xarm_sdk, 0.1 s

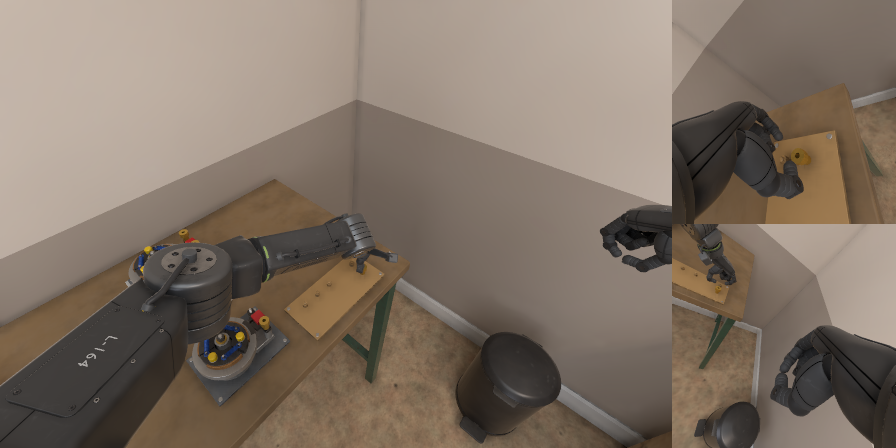R 421 -429 291, 0 0 -100, 95 31 0, 0, tips 15 32 90, 16 47 92, 5 37 62, -8 34 55, -18 33 50. L 629 -86 54, -1 0 -100, -97 26 1, 18, tips 14 -18 90, 14 -61 92, 5 -37 62, -8 -34 56, -17 -33 50. Base. Camera 137 -6 641, 73 -2 -68, -3 -100 0
right.set_servo_cartesian([420.6, -428.8, 291.2, 180.0, 0.2, 108.3])
right.set_gripper_position(0)
right.move_thumb(14.8, 32.0, 90.4)
right.move_index(15.7, 47.3, 92.2)
right.move_middle(5.3, 36.8, 62.2)
right.move_ring(-8.3, 33.5, 55.3)
right.move_little(-18.2, 33.0, 50.1)
left.set_servo_cartesian([628.6, -85.7, 53.7, 179.4, 0.1, -105.1])
left.set_gripper_position(189)
left.move_thumb(13.5, -18.1, 90.3)
left.move_index(14.0, -60.8, 91.6)
left.move_middle(5.1, -36.6, 62.4)
left.move_ring(-8.3, -34.2, 55.6)
left.move_little(-17.4, -32.7, 50.4)
base.move(0.0, 0.0, 0.0)

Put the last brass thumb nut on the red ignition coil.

right.set_servo_cartesian([420.6, -428.6, 291.2, 180.0, 0.3, 108.3])
right.move_thumb(14.5, 31.9, 90.6)
right.move_index(15.7, 47.4, 92.2)
right.move_middle(5.5, 36.8, 62.0)
right.move_little(-18.1, 33.0, 50.2)
left.set_servo_cartesian([629.8, -86.2, 52.8, 179.7, 0.2, -104.8])
left.move_thumb(13.6, -18.3, 90.5)
left.move_index(13.8, -60.6, 92.2)
left.move_middle(5.1, -36.9, 62.8)
left.move_ring(-8.3, -34.2, 54.9)
left.move_little(-17.9, -33.1, 50.4)
